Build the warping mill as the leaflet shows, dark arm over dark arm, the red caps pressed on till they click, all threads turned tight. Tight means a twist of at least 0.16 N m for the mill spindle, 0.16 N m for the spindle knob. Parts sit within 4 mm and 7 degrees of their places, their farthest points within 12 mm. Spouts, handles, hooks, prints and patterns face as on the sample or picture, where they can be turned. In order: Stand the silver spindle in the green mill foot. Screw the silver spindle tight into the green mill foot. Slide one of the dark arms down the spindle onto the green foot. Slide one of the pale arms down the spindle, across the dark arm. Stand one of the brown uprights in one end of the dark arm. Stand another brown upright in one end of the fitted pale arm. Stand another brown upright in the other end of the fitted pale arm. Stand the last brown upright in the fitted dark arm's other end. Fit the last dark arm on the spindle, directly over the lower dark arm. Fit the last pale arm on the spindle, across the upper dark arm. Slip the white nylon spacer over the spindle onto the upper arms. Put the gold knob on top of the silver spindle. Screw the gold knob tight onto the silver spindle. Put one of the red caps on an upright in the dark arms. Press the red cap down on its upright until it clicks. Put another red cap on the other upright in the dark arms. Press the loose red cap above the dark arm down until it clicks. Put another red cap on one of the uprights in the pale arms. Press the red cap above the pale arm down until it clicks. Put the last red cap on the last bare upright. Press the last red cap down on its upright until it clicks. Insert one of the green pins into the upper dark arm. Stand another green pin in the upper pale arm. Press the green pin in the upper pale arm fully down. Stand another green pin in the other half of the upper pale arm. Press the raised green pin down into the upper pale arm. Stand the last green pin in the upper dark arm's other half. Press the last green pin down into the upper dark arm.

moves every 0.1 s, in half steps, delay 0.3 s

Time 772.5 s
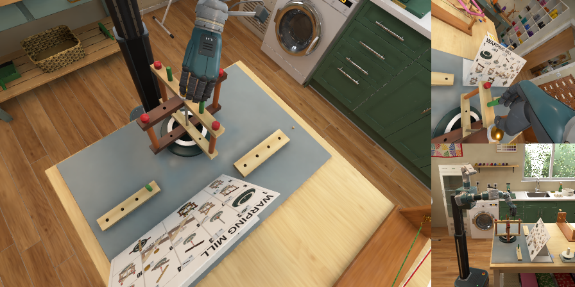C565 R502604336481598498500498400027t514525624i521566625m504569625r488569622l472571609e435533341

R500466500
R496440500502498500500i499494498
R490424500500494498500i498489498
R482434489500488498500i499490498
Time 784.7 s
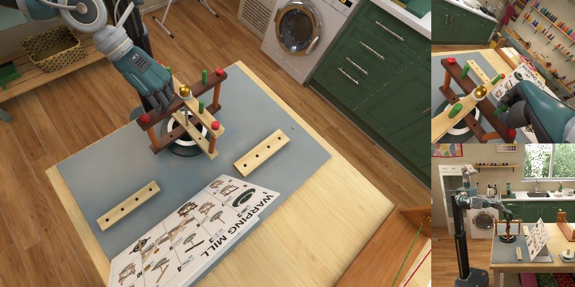C565 R478610333508600501586493450005t512537624i521555626m504558626r488569622l472571609e375535334

R500508504
hold
Rt499501500i500500499m500498499
Rt500501500i500500499m500499500
R500504504t500499500i500501500m500501500r500501500l500501500
R500488504i500501501m500501500r500502500l500502500
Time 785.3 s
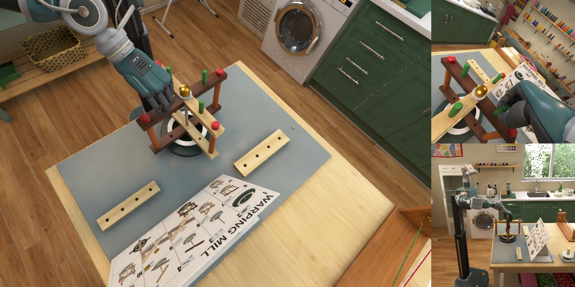C565 R478611333508600501586493450005t512537624i521555626m504558626r488569622l472571609e375536333

R500472504t500499500i500502501m500502500r500503500l500503500
R500458504t500498500i500502500m500502500r500503500l500503500e494468508
R500456506t501495499i500507499m500505499r500505500l500505500
R498466506496500504500t502490500i500511500m500509499r500509500l500509500
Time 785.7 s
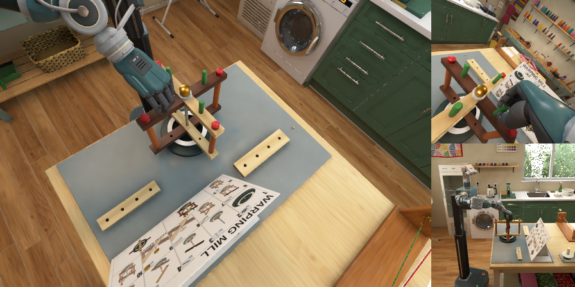C565 R478609333508600501586494450009t512535625i521557626m504560627r488570622l472572609e375536333

R494482504490500508500t502492500i500509500m500507499r500507500l500507500
R492492506488500512500t502495500r500502500l500502500
R492498508488500512500r500498500l500497500
R492500508486500513500r500496500l500496500
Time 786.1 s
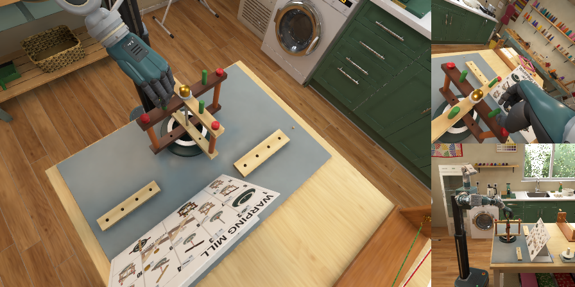C565 R477602334506600499587494450023t513528624i521566626m504567626r488578622l472580610e374530335

R490500508486502513500r500496500l500496500
R490502508486502513500r500495500l501496500
R492504506488500512500r500495500l501496500
R496512504r500495500l500495500
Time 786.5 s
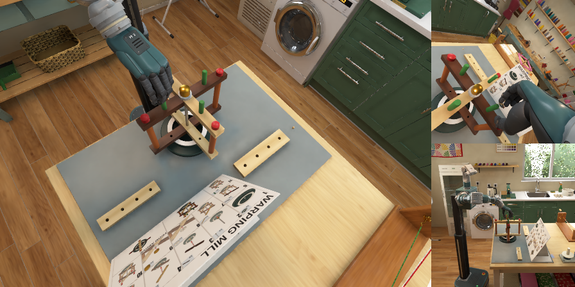C565 R475601334497599489587498450028t515525624i521568626m504569625r488577622l472578609e377526335

R500522504r500496500
R502528504
R502528502e510510496
R498526502i500503501e508506498
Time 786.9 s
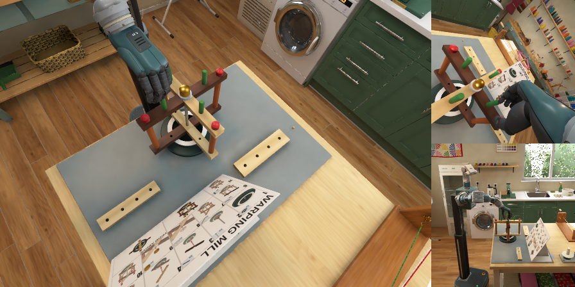C565 R473603334490598483587500450028t515525624i521568626m504569625r488571622l472573609e381525335

Ri500506502e504508498
Ri500507502
Ri501508503
R496522502i501509503
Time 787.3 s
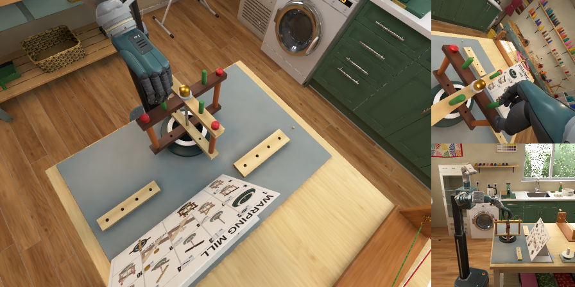C565 R474604335492598482587498450026t515525624i520563623m504569625r488569622l472571609e382526334

R496508502i501510503
R496490502i501511503
R498468502
R502444504i501502501
R505418518502500498500i500496499
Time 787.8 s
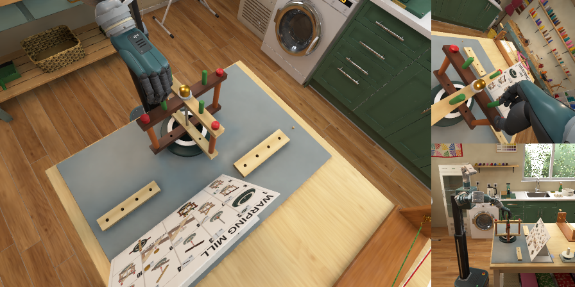C565 R473604335491598483587499450028t515525624i521568625m504569625r488569622l472571609e381526334

R505404532506500496500i500494499e483448525
R510402548506500496500
R516408561506500496500
R519420567508500498500
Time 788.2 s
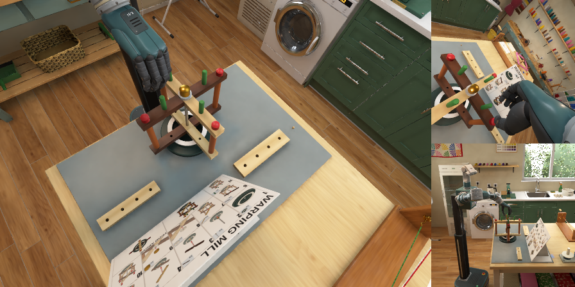C565 R474590336492598485587499450030t515525624i522571626m504569625r488569622l472571609e379520337

R519432567508500496500e509460522
R516462559508500496500
R512494550508500496500
R507528534506500496500
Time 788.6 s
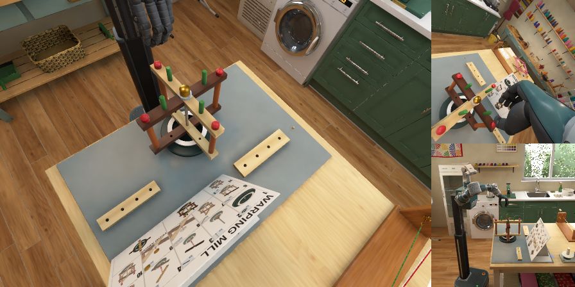C565 R477572348495599490587500450028t515525624i521568626m504569625r488569622l472571609e379509342

R505554520506500496500
R504566510506500498500
R502566506504500498500e511532480
R502566504502500498500e509534480
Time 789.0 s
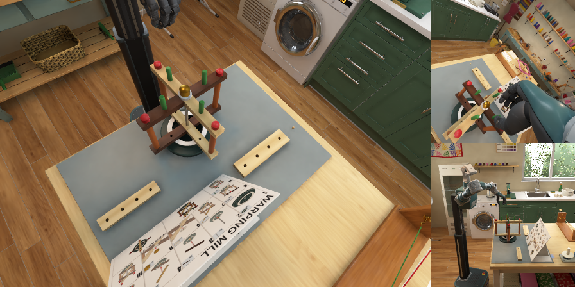C565 R479572358498600494587499450028t515525624i521568626m504569625r488569622l472571609e382505343

R500564504502500498500e507538480
R500564504504500498500e507542480
R500562504504500498500e505546480
R502554502502498498500e505540484
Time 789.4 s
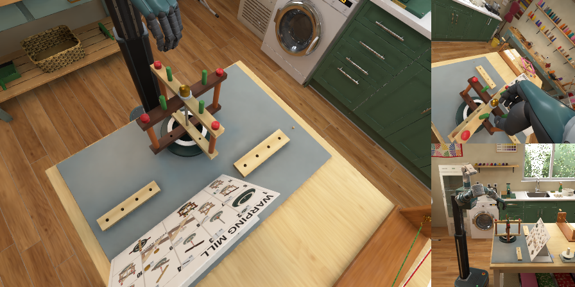C565 R479587358499600498586499450028t515525624i521568626m504569625r488569622l472571609e385513339

R502542502e504532488
R502524504500500498500e502518494
Re498508498
hold
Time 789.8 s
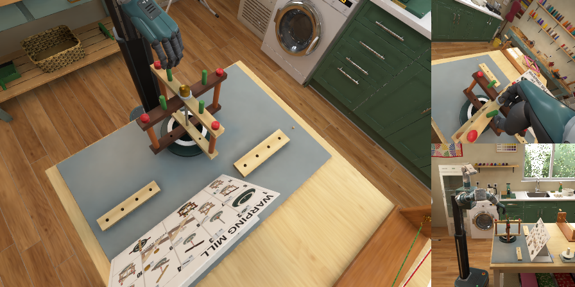C565 R479599358501600500587499451028t515525624i521568626m504569625r488569622l472571609e387521335

hold
hold
hold
hold
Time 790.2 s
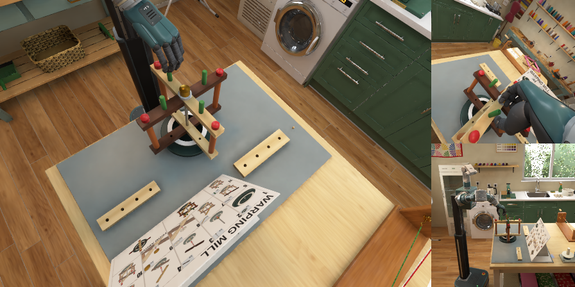C565 R479601359502600500587499450028t515525624i521568626m504569625r488569622l472571609e388524334

R500498502
hold
R502500502
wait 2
R500514504
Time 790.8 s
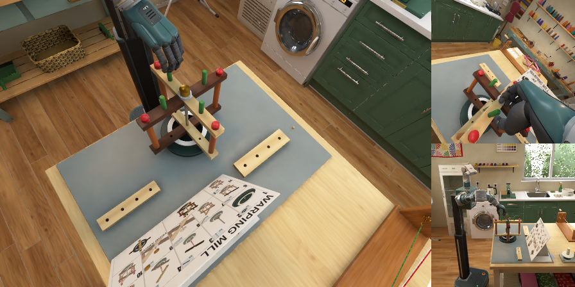C565 R479601358502600500587499450028t515525624i521568626m504569625r488569622l472571609e387524334

R500528504
R502532504
R502528504
R502522504
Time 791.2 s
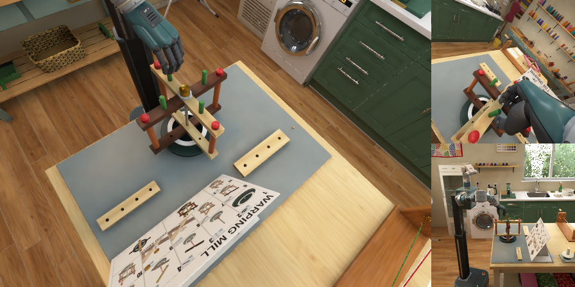C565 R479603358502600500587499450028t515525624i521568626m504569625r488569622l472571609e388525334

R500518504
hold
hold
hold
